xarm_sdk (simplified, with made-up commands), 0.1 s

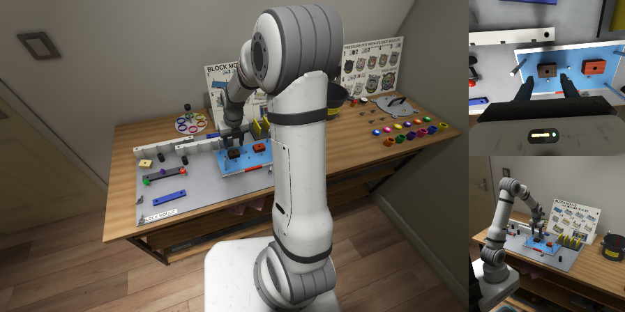R 530 92 101, 0 0 -100, 21 -98 0, 55. Base. Camera 0 142 678, 63 -6 -77, -10 -99 0
arm.set_servo_cartesian([530.4, 92.4, 101.1, 179.8, 0.2, 12.3])
arm.set_gripper_position(421)
base.move(0.0, 0.0, 0.0)

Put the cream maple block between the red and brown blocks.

arm.set_servo_cartesian([531.3, 110.5, 141.9, 179.8, 0.2, 15.3])
arm.set_gripper_position(313)
base.move(0.1, 0.0, 0.0)
